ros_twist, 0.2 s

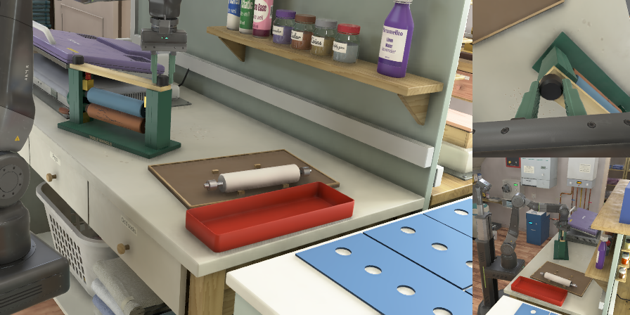R 527 18 201, 1 0 -100, -83 55 0, 30. Camera -444 -1162 570, 69 64 -35, 70 -71 7

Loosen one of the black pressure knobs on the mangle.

twist: {linear: {x: 0.002, y: 0.000, z: 0.001}, angular: {x: 0.00, y: 0.02, z: 2.02}}
gripper: {position: 0.000}
